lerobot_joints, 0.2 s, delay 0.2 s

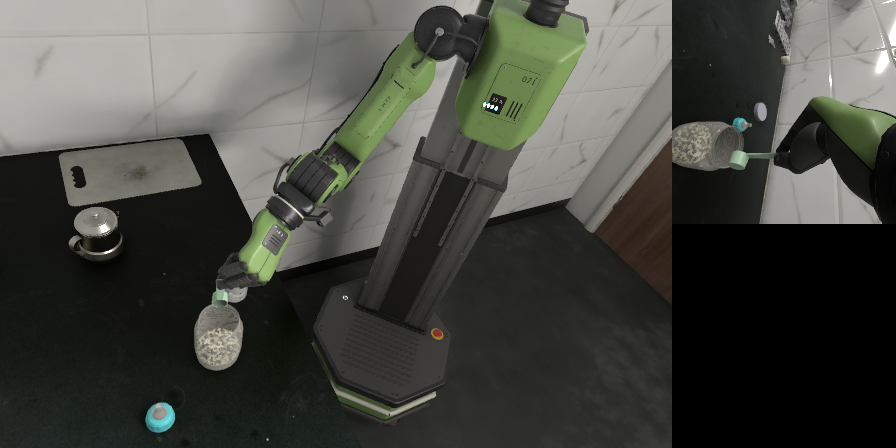R joints 25 20 103 -75 -34, 619 -348 214, 26 -63 -73, 94 35 3, 0, tips 15 38 125, 17 50 125, 6 44 63, -10 43 56. Torso joints 792. Camera 1062 -133 854, -72 -10 -69, -31 93 19
{"j1.pos": 24.6, "j2.pos": 19.6, "j3.pos": 103.1, "j4.pos": -75.1, "j5.pos": -34.3, "grip.pos": 0, "thumb_x.pos": 15.1, "thumb_y.pos": 37.6, "thumb_z.pos": 124.5, "index_x.pos": 16.9, "index_y.pos": 49.6, "index_z.pos": 124.9, "middle_x.pos": 6.4, "middle_y.pos": 44.5, "middle_z.pos": 62.8, "ring_x.pos": -10.0, "ring_y.pos": 43.1, "ring_z.pos": 55.7, "t1.pos": 791.6}

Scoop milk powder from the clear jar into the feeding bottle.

{"j1.pos": 21.8, "j2.pos": 20.2, "j3.pos": 104.2, "j4.pos": -69.8, "j5.pos": -29.9, "grip.pos": 0, "thumb_x.pos": 17.8, "thumb_y.pos": 51.6, "thumb_z.pos": 119.5, "index_x.pos": 17.9, "index_y.pos": 43.6, "index_z.pos": 122.0, "middle_x.pos": 6.4, "middle_y.pos": 44.6, "middle_z.pos": 62.8, "ring_x.pos": -10.0, "ring_y.pos": 42.3, "ring_z.pos": 56.2, "t1.pos": 791.6}
